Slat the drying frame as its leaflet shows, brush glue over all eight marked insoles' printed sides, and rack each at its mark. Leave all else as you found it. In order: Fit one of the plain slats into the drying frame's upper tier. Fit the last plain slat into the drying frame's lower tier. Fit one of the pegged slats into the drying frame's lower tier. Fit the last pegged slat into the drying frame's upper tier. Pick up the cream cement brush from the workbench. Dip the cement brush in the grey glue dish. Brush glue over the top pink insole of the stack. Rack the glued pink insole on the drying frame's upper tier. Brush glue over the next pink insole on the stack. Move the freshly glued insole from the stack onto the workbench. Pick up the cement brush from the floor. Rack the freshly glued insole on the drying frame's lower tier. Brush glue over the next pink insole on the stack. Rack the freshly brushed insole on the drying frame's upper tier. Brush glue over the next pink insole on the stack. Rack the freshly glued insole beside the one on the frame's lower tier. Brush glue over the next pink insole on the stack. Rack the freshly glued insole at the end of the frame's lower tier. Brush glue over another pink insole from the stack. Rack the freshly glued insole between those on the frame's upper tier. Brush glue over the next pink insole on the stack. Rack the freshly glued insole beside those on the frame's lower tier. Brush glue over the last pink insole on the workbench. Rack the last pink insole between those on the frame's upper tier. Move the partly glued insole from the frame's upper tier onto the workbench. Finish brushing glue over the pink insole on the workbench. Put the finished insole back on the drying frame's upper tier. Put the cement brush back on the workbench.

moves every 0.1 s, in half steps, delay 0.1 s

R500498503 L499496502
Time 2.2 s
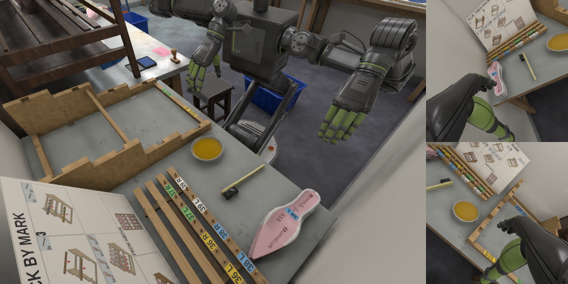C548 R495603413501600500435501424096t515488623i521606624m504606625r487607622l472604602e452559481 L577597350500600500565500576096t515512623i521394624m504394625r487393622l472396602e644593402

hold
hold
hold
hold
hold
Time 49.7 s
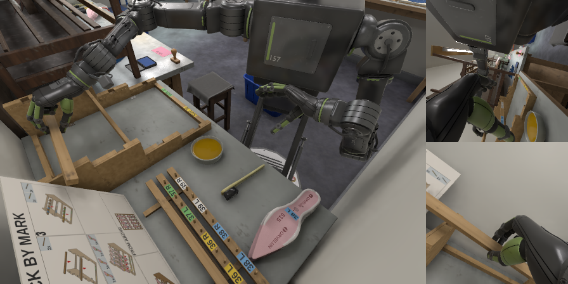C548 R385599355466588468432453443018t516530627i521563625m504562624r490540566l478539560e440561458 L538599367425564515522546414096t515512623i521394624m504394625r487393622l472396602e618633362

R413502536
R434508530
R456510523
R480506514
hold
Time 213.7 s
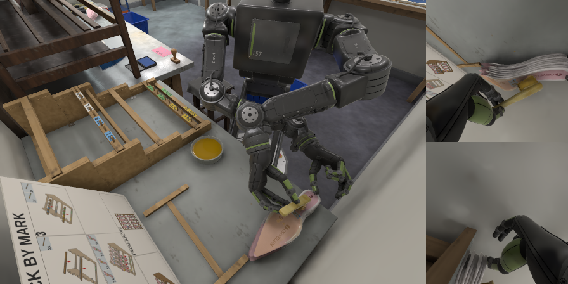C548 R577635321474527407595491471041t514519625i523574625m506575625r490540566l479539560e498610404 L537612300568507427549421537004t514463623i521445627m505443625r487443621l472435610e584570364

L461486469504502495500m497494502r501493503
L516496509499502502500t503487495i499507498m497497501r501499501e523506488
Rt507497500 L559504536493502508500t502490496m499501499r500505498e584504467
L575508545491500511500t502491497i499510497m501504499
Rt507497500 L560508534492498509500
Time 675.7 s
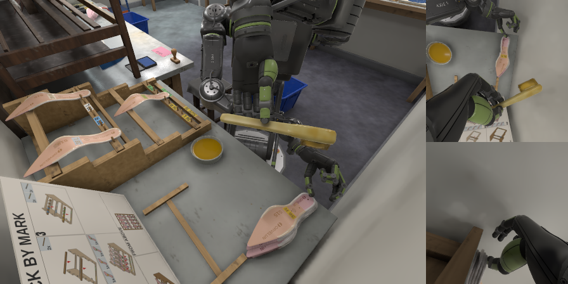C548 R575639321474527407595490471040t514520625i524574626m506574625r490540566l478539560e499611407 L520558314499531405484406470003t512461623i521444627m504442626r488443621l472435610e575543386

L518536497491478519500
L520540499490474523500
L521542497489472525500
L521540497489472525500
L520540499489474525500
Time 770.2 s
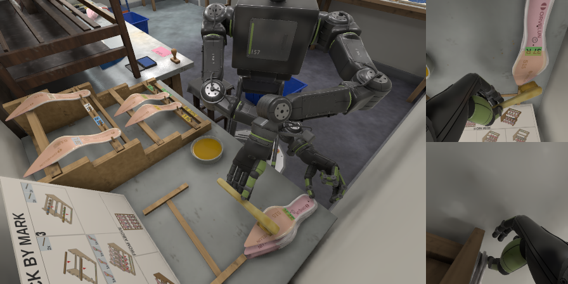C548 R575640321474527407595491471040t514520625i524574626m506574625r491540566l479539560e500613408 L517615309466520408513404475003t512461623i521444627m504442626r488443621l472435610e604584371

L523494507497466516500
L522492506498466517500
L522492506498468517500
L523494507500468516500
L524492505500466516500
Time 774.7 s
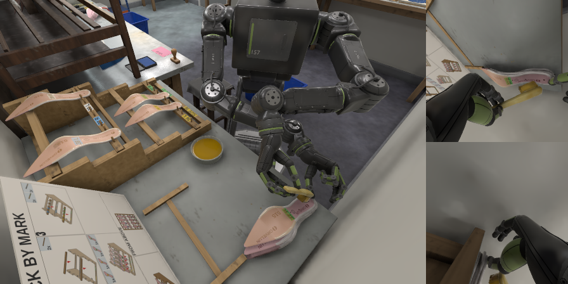C548 R575640321474527407595491471040t514519625i524574626m506574625r491540566l479539560e500613408 L546613313562523425566432533003t512461623i521444627m504442626r488443621l472435610e603587372

L499506504506504505500
L498516506512508508500
Rt510498500 L493522499509506505500
L482522490
L466510481
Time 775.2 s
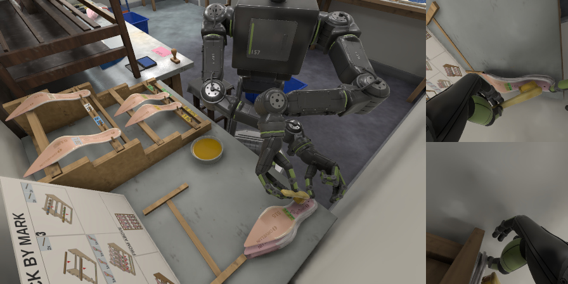C548 R576640321474527407595491471040t514519624i524574626m506574625r491540566l479539560e500613408 L544618313558530424569433526003t512461623i521445627m504442626r488442621l472435610e604589372

L456494475
L450482472e444466504
L457480476e451464505
L493488496e493484499
L530506521
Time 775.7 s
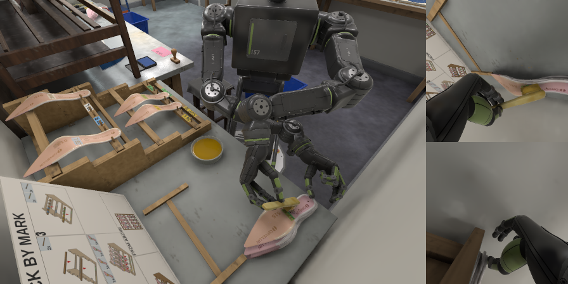C548 R575640321474527407595491471039t514520624i524574626m506574625r491540566l479539560e500613408 L534615307558530424569432526003t511461623i521445627m504442626r488441621l472435610e593583373

L550512531
L544512528
L506510502
L459492474
L435478465
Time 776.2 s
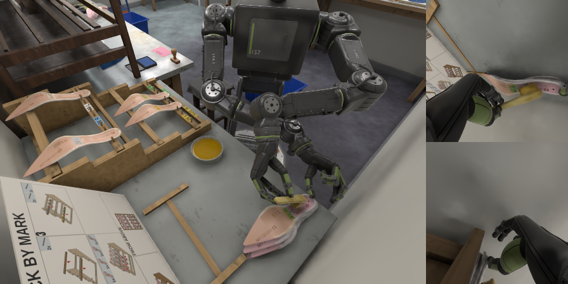C548 R576640321474527407595491471040t514519624i524574626m506574625r491540566l479539560e500613408 L538617309558530424569433526002t510461622i521446626m504442626r488442621l472435610e597585372

L443472468
Rt510498500 L488488495499500502500
L537508524
L565520538
L558518537
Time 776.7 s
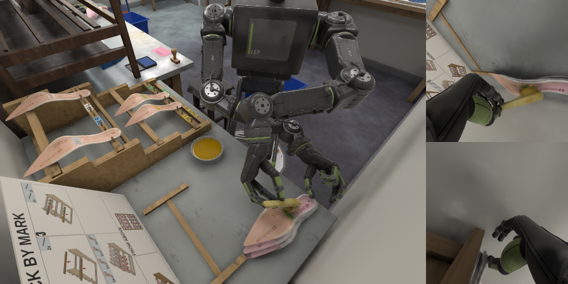C548 R575640321474527407595491471039t514520624i524574626m506574625r491540566l479539560e500613408 L539616309558530424569433526002t510461622i521446626m504442626r488442621l472435610e598585372

L511506509
L460492476
L435478462
L443474468
L491490495m500500499
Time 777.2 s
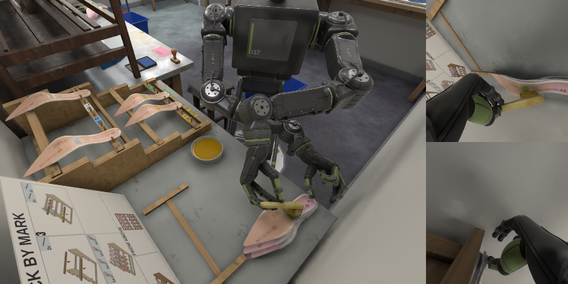C548 R575640321474527407595491471039t514520624i524574626m506574625r491540566l479539560e500613408 L532614305558530425569433527000t512456621i521450625m504442626r488443621l472435610e589583374

Rt510497501 L540508521i500504499
L568518535t502494498
L556516533
L527508518m500500501
hold
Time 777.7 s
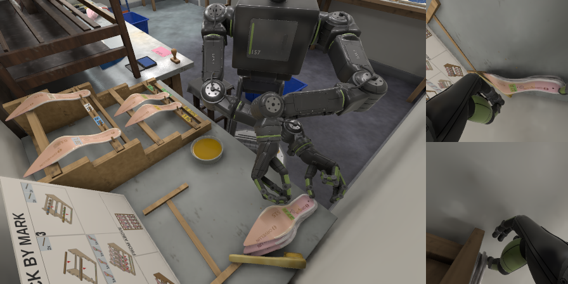C548 R576640321474527407595491471041t514519624i524574626m506574625r491540566l479539560e500613408 L543617311557530424570433526000t512454620i521449626m504442625r488447619l472435610e603586372

hold
R499498502500500500500 L499498502500500500500
hold
hold
Rt507499500
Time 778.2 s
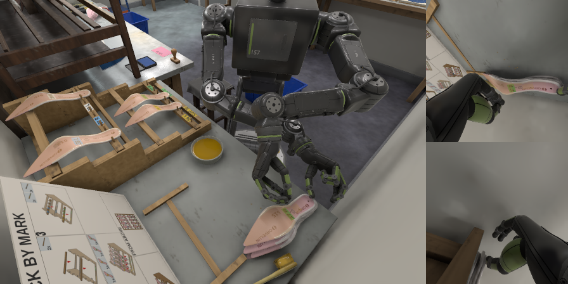C548 R576640320474527407595492471041t516518625i524574626m506574625r491540566l479539560e500612408 L543618311558530424570433526000t512454620i521449626m504442626r488447619l472435610e603586372

hold
hold
Rt506499500
hold
Rt505500500
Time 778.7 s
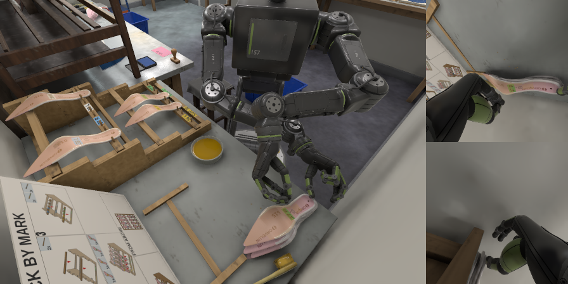C548 R576640321474527407595491471041t516518625i524574626m506574625r491540566l479539560e500612408 L543618311558530424570433526000t512454620i521449626m504442626r488447619l472435610e603586372

hold
hold
Rt505500500
hold
Rt504500500
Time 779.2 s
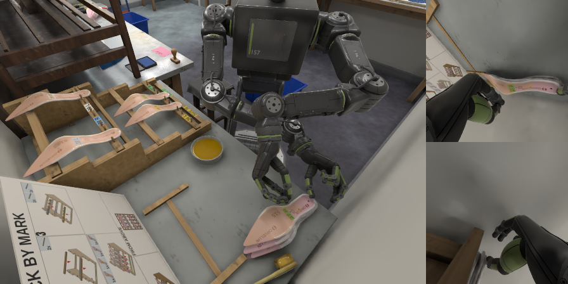C548 R576640321474527407595491471041t516519624i524574626m506574625r491540566l479539560e500612408 L543618311558530424570433526000t512454620i521449626m504442626r488447619l472435610e603586372

Rt504501500
hold
hold
Rt504501500
hold
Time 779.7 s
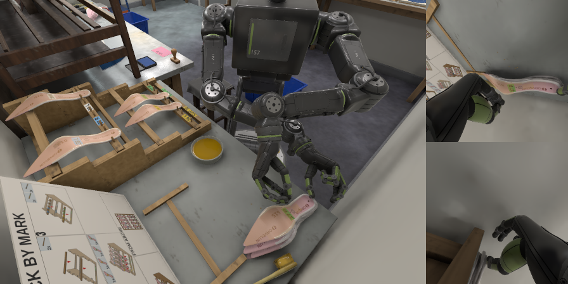C548 R576640321474527407595491471040t515519624i524574626m506574625r491540566l479539560e500612408 L543618311558530424570433526000t512454620i521449626m504442626r488447619l472435610e603586372

hold
hold
Rt504501500
Rt503501500
hold
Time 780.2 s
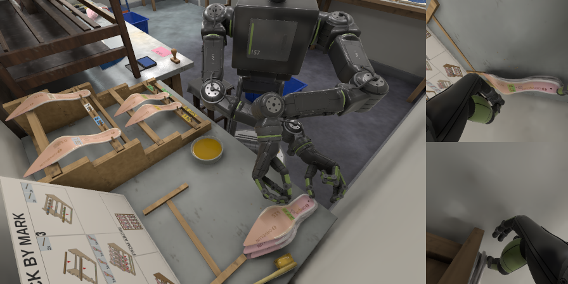C548 R576640321474527407595491471040t515519624i524574626m506574625r491540566l479539560e500612408 L543618311558530424570433526000t512454620i521449626m504442626r488447619l472435610e603586372

hold
hold
hold
hold
hold
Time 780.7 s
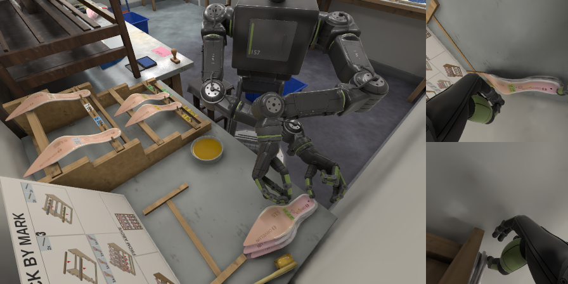C548 R576640321474527407595491471040t515519624i524574626m506574625r491540566l479539560e500612408 L543618311558530424570433526000t512454620i521449626m504442626r488447619l472435610e603586372

hold
hold
hold
hold
hold
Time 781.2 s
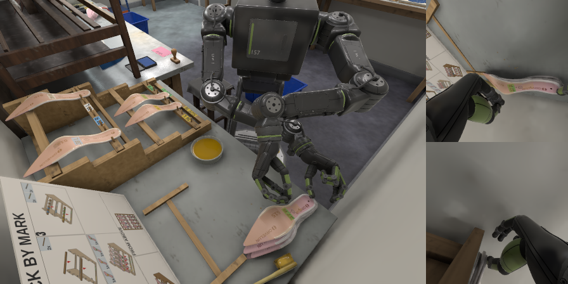C548 R576640321474527407595491471040t515519624i524574626m506574625r491540566l479539560e500612408 L543618311558530424570433526000t512454620i521449626m504442626r488447619l472435610e603586372

hold
hold
hold
hold
hold
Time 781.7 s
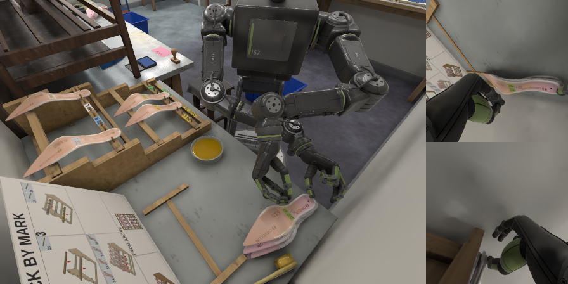C548 R576640321474527407595491471040t515519624i524574626m506574625r491540566l479539560e500612408 L543618311558530424570433526000t512454620i521449626m504442626r488447619l472435610e603586372

hold
hold
Rt503501500
hold
hold
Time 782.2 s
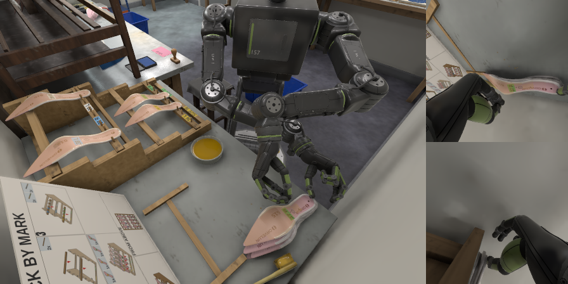C548 R576640321474527407595491471040t515519624i524574626m506574625r491540566l479539560e500612408 L543618311558530424570433526000t512454620i521449626m504442626r488447619l472435610e603586372

hold
hold
hold
hold
hold
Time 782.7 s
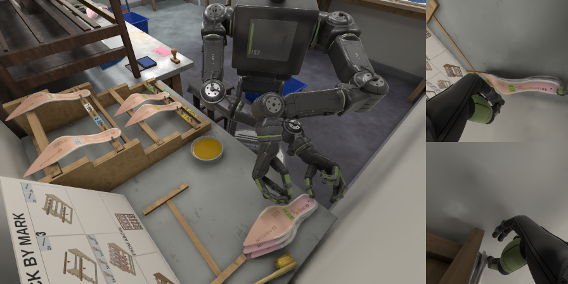C548 R576640321474527407595491471040t515519624i524574626m506574625r491540566l479539560e500612408 L543618311558530424570433526000t512454620i521449626m504442626r488447619l472435610e603586372

hold
hold
hold
hold
hold
